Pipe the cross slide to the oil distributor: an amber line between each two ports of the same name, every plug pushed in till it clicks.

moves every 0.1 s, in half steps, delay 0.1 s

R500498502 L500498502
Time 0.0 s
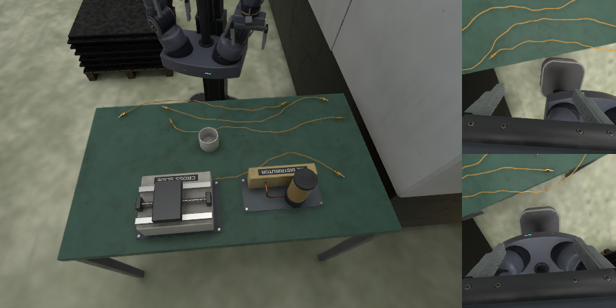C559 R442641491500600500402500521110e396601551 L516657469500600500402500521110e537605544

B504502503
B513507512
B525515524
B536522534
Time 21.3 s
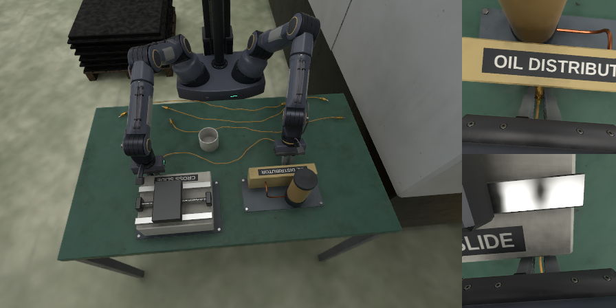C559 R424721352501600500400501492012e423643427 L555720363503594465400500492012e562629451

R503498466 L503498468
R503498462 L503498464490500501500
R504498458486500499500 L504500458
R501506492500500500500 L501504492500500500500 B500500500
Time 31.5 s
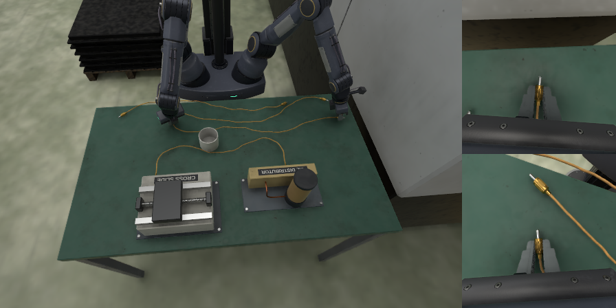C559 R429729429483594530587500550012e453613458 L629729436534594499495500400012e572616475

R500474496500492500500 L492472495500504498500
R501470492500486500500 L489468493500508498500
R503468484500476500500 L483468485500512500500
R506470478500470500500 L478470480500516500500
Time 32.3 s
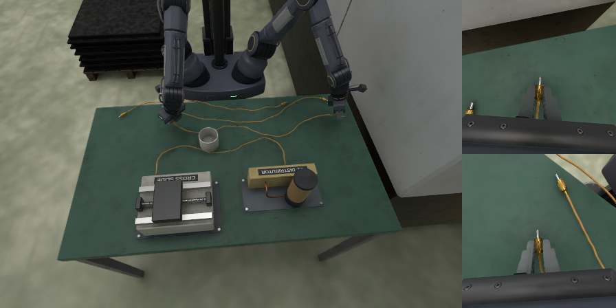C559 R431719421473594522563499578012e452609465 L622719428534594492476501403012e568612481

R506480474500462500500 L472478474500520500500
R508478473500462500500 L472478474500522500500
R508478473498462500500 L472478474500520500500
R509478471498462500500 L470476473500520500500
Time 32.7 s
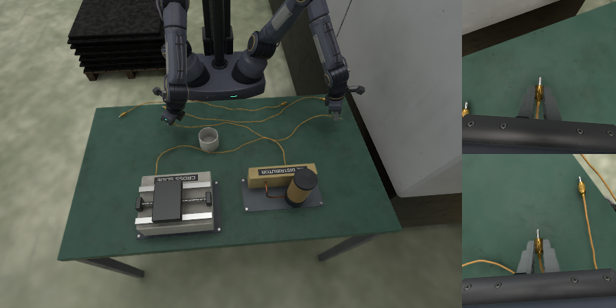C559 R433714414468594512535500594012e450608467 L615714422532594487460501408012e567610483

R506482472500462500500 L470480473500520500500
R508486473500462500500 L470484473500520502500
R511490471500460500500 L468488471498522502500
R511494469500462500500 L470492471498522500500
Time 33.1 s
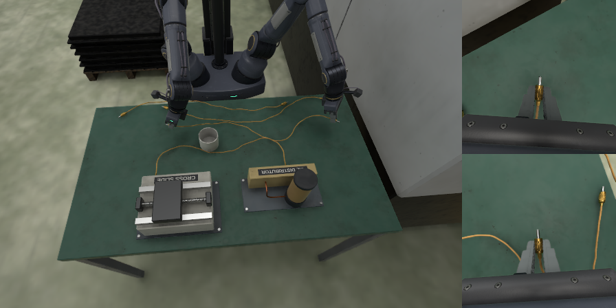C559 R435712409466594504511500599012e449608468 L610711416529594483448500415012e567610485

R509498469498462500500 L468498471500520500500
R509500469498462500500 L468500471500520500500
R511500469500460500500 L466500471500520500500
R511500469500462500500 L468500471500520500500
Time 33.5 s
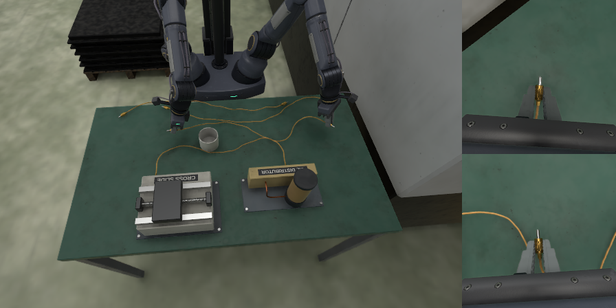C559 R437711402466594494482500598012e448608466 L603711410526594478436500423012e566610483

R513502469500462498500 L466500471500522500500e507506491
R513502469500462498500 L466500471500520500500
R513500469498462500500 L466500471498520500500
R513500469498462500500 L468500471498520500500
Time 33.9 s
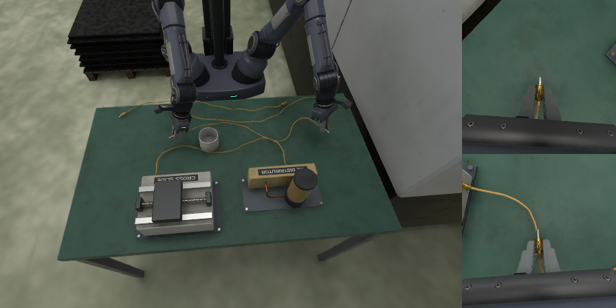C559 R440712394470594485455500590012e446609464 L597712403523594475425500434012e567611480

R513500469500462500500 L468500471500520500500
R513500469500462500500 L468500471500520500500
R513502469498460500500 L466502471500522500500
R513500471498462498500 L466500471500520500500
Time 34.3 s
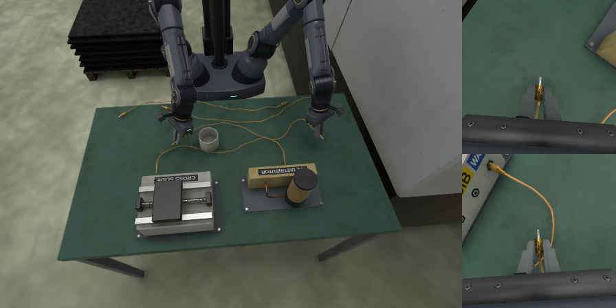C559 R443713387475594477432500573012e443609462 L590712397519594471415501447012e567613477

R513500471500462498500 L466500471500520500500
R513500469500462500500 L466500473500520500500
R515502471500462500500 L468500473498520500500
R515500471498462500500 L468500471498522500500
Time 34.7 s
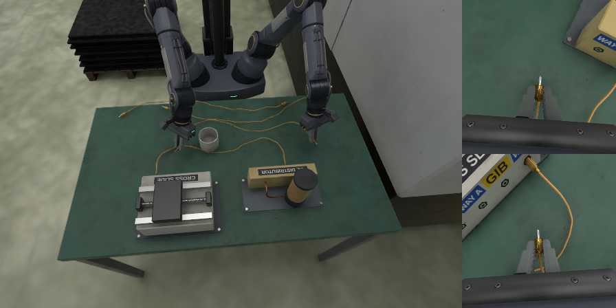C559 R446713381483594471414500551012e440611459 L583713390514594469409501459012e567614474

R513500471498462500500 L466500471500522500500
R513500471500462500500 L468500471500520500500
R515500471500462500500 L466500471500520500500
R515500471500460500500 L466500471500520500500
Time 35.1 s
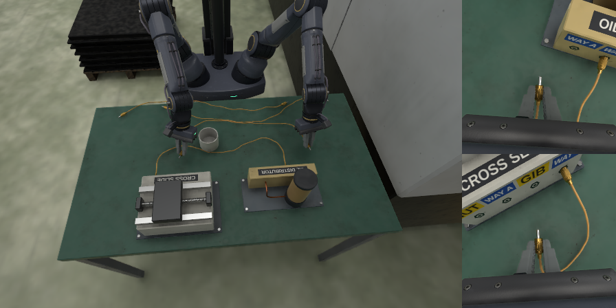C559 R450713374491594467403500525012e435613455 L576713384509594467403501474012e568617470

R515502471500462500500 L466500471500520500500
R513504471498464498500 L470502471500520500500
R513510469498470498500 L476510470500516500500
R511516469500476500500 L481516468498512502500
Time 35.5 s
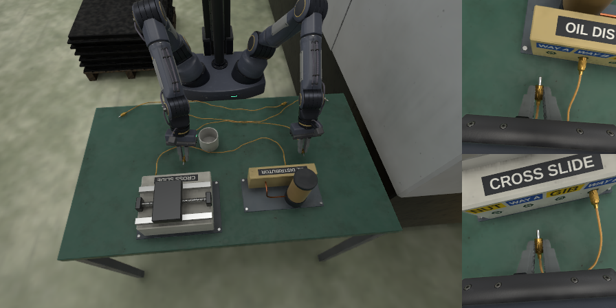C559 R453715367501594466400501500012e430616450 L570714377505594467401501488012e568620465

R509522469500484500500 L487522467498508502500
R505524470500492500500 L494524471500504500500
R502518478 L500518480
R501512488 L501512486
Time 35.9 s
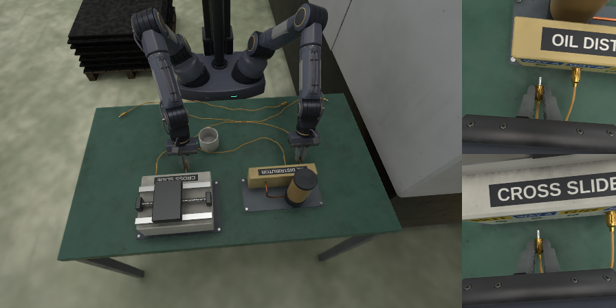C559 R454720361503594466400501492012e430622444 L569720371503594467400500492012e568625459

R500504496
L500500500
hold
hold
hold
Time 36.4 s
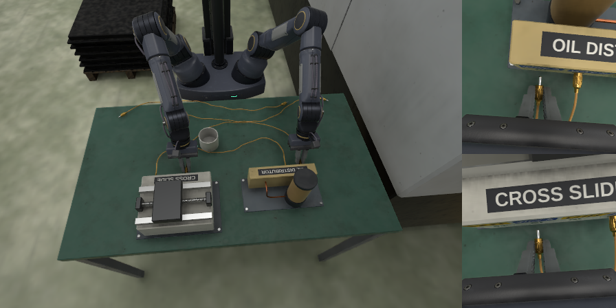C559 R454720360503594466400501492012e431622443 L569720370503594466400500491012e568626458

hold
hold
R502498502
hold
R500498502
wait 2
R498498498 L500496498
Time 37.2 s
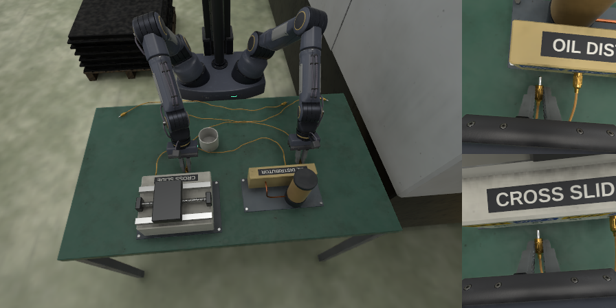C559 R454720360503594466400501492012e431622443 L569720370503594466400500491012e568626458

R497498494498498500500 L501494494498502500500
R499498490 L499496492
R501498490 L499498490
R501498490 L499498490
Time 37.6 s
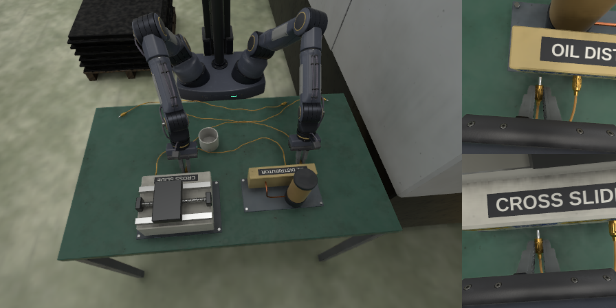C559 R454720358504594466400501491012e431623442 L569720368503594466400500492012e568626457

R499498490 L501498490
R499498490 L501498490
R499498490498500502500 L501498490498500500500
R499498488496500502500 L499498488496500500500
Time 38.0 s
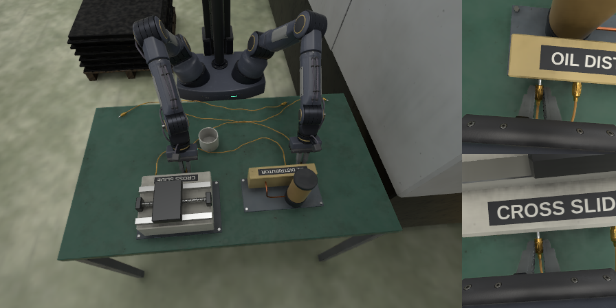C559 R454720356503594466400500491012e431625440 L569720366503594466400500492012e568628455

R499498486 L499498484
R499498484496500500500 L500498482496500500500
R499498484 L499496484494500499500
R500498480494502499500 L500498480
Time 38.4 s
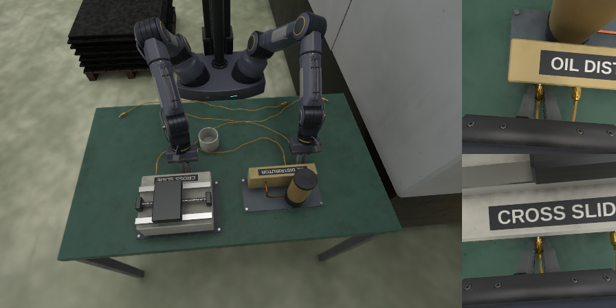C559 R454720355503594466400500491012e432626439 L569720365503594466400500492012e568629454

R500498476 L500498476
R500498476492500499500 L500498474492500499500
R500498476 L500498474
R501498470 L501498470
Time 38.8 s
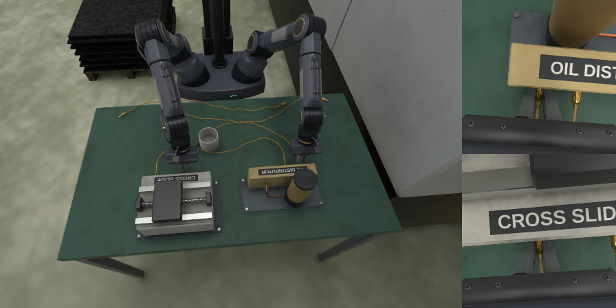C559 R454720354503594465400500491012e432627438 L570720364503594466400500492012e568630453

R501498466490500499500 L501498464490502499500
R501498460 L501498460488502499500
R502498456488500499500 L502498456486500499500
R501506492500500500500 L501504492500500500500 B500500500
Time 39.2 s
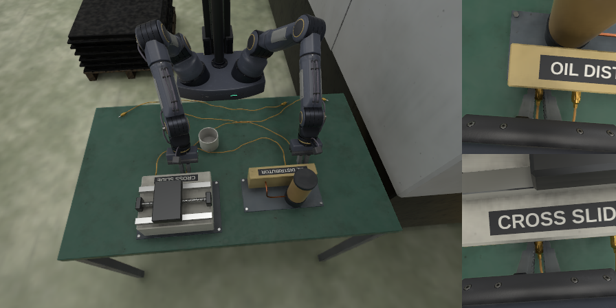C559 R454720354503594466400500492012e432628437 L570720364503594466400500492012e567631452

hold
hold
hold
hold
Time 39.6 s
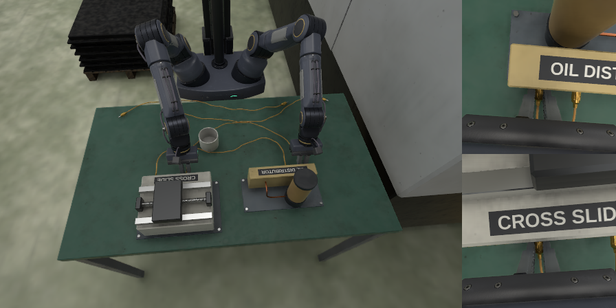C559 R454720354503594467400500492012e432627438 L570720364503594467400500492012e568630453

hold
R498506498 L498506498
R497506506 L500506504
L499506506
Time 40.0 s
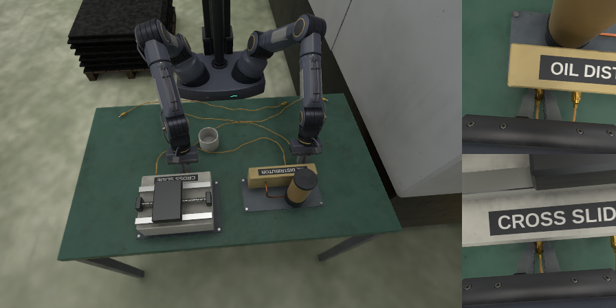C559 R454720354503594465400500491012e432626439 L570720364503594466400500492012e568629454

R499506508
L499504506
hold
R499504508504500500516 L499504506502500500516
R499504506
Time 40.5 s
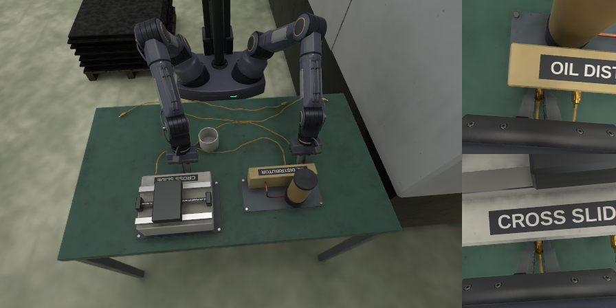C559 R454720354503594465400500492012e432626439 L570720364503594465400500492012e568629454

R499502506 L499502506
hold
hold
hold
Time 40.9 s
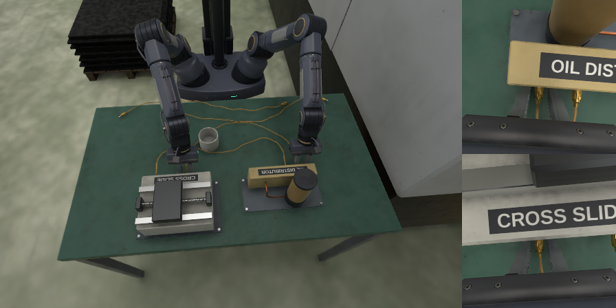C559 R455721354503594467400500492028e432626439 L570721364503594466400500492028e568629454

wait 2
R497490508 L497490506
R497482514 L499480514
R496470526498504500500 L500470526500498500500
R493466536500508500500 L503466538500496500500
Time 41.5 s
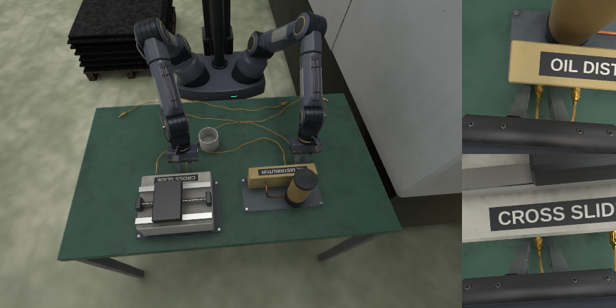C559 R454718356503594467400500492028e431623442 L570718366503594466400500492028e568626457

R488468545500516500500 L510468547500492500500
R481476553500524500500 L517476554500486500500
R479486556500532500500 L523486560500482500500
R477494558500536500500 L527494563500480500500
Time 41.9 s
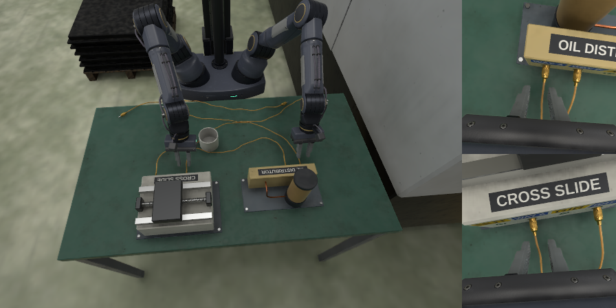C559 R451712366498594466400500506028e432616451 L572712376505594466401500484028e568619466

R475500560500538500500 L529498565500480500500
R475500560500540500500 L531500565500480500500
R475500560500540500500 L531500565502478500500
R475500560500540500500 L531500565502478500500
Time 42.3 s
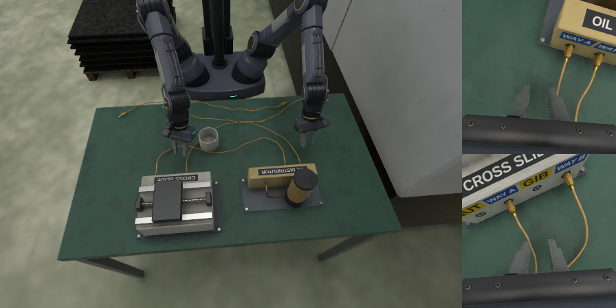C559 R446712378488594468406500534028e435610459 L579712389510594467405500470028e567614475

R475500558500538500500 L529498563500480498500
R475502560500538500500 L529500563500480498500
R475500562500540500500 L529500565500478500500
R477500562502540500500 L529498565500478500500
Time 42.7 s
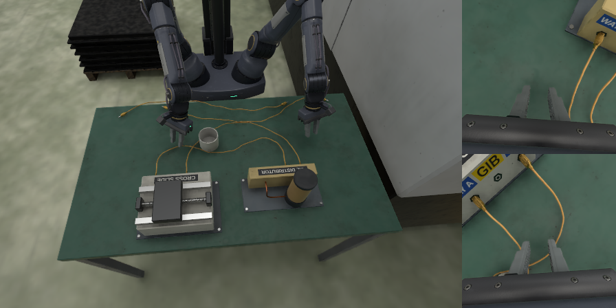C559 R441713391480594472419500559028e438607466 L585713403515594470411500455028e567610484

R477500560502538500500 L529498563500478500500
R477500560500538500500 L529500563500478500500
R477500560500538500500 L529500563500480500500
R477500560500538500500 L529498563500480500500
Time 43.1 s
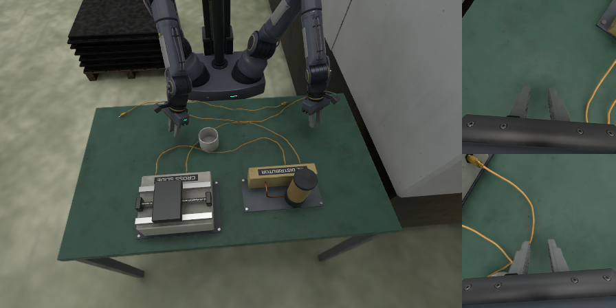C559 R436713403473594479439500579028e439604473 L591713416520594472419500441028e566607492

R475500562500540500500 L528500567500478500500
R477500560500540500500 L529500565502478498500
R477500560500538500500 L529500563502480498500
R477502562500538500500 L529498563500480500500
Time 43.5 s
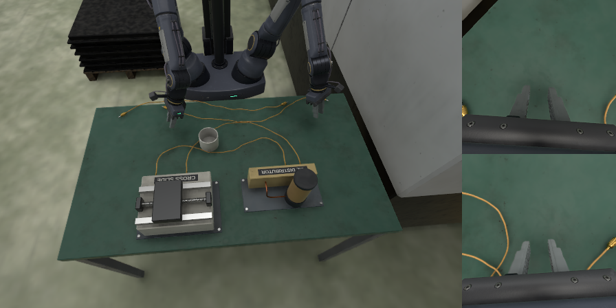C559 R432713416468594488465500594028e438603479 L598713429524594476429501429028e566606500

R477502562500538500500 L529498565500478500500
R477502562500538500500 L529500565500478500500
R479504562502538500500 L528504567500478500500
R476508564502538500500 L530508569500480500500
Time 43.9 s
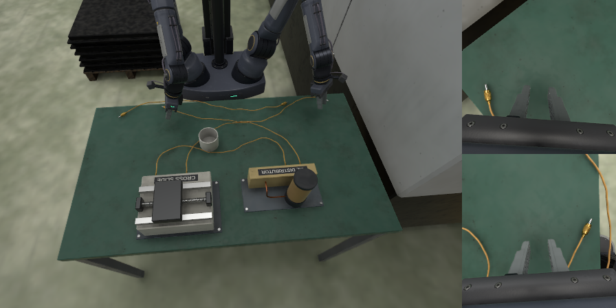C559 R427714429466594497493501600028e435601484 L604713443528594480441500419028e565605508

R476518568500540500500 L532516573500480500500
R476524572500538500500 L532522575500478498500
R476526566500534500500 L530526569500480498500
R479526556500530500500 L527524561500484500500
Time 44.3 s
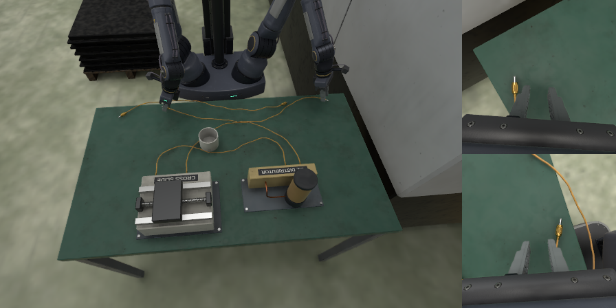C559 R421718445467594508524500597028e433601487 L612718460531594485456500410028e564605512

R484520543500522500500 L520518546500488500500
R491512529500514500500 L512512529
R497504514 L505504514502498500500
hold
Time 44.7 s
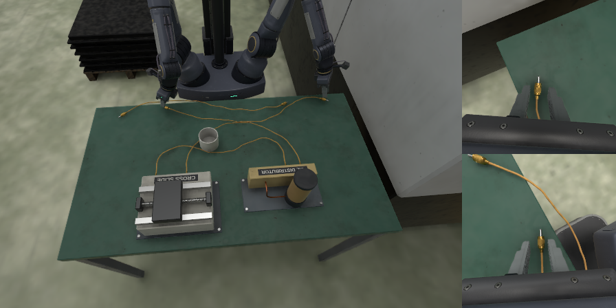C559 R419721451468594511535500594028e433601487 L615721466532594487461500408028e564605511

hold
R498500500 L498500500
hold
R498502502 L498502500
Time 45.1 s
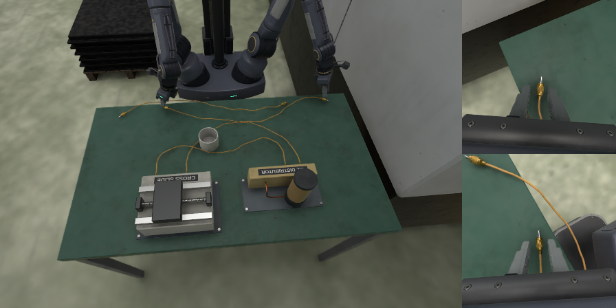C559 R419722451468594511535500594028e433601487 L615721466531594487461501408028e564605511

R500512502500502500500 L498512500498500500500
R500522502502504500500 L498524498
R498532500 L498534498500502500500
R498536500500502500500 L498536498
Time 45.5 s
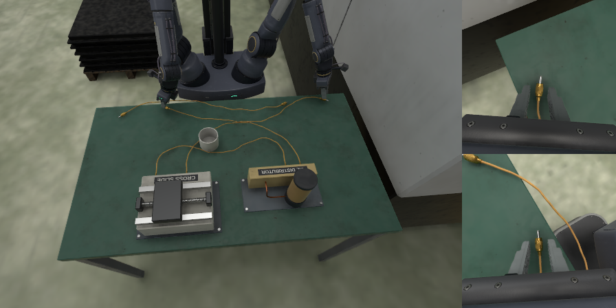C559 R419727451468594513536500593028e438602481 L615727466531594487460500408028e566606505

R500528502 L498528500
R500518502 L498518502
R498508504 L498508504
hold
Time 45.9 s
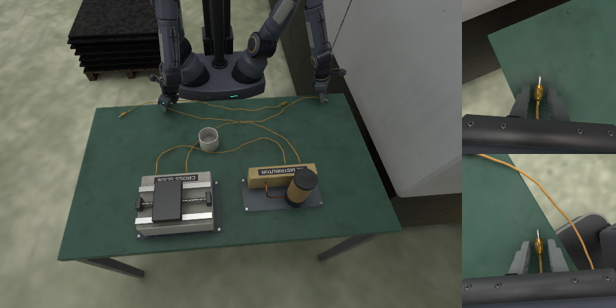C559 R419730451468594513537500593028e443604475 L615730466531594487460500408028e568607500

R498500502
R500500502500500500472 L500500502500500500472
hold
hold
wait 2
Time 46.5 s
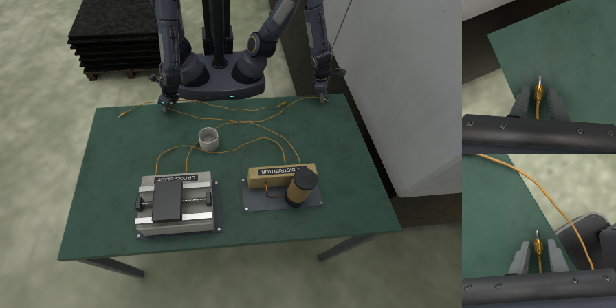C559 R419730452468594513537500593021e443604476 L615730466531594486460500408020e568607500

R498500500
hold
hold
hold
R500492500 L498492500
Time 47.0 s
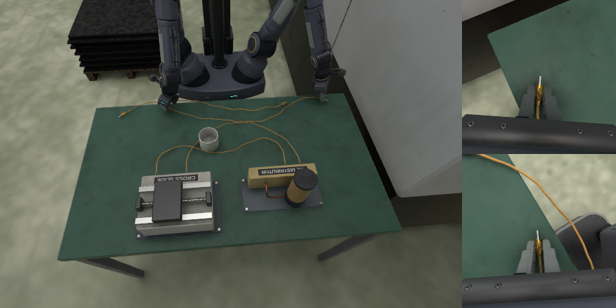C559 R419730451468594513537500593012e443604475 L615730465531594486460500408012e568607500

R500484498500498500500 L496482498500502500500
R501472492500492500500 L487470491498504498500
R502466482500486500500 L478464480498508498500
R503462468500478500500 L463462465500514500500
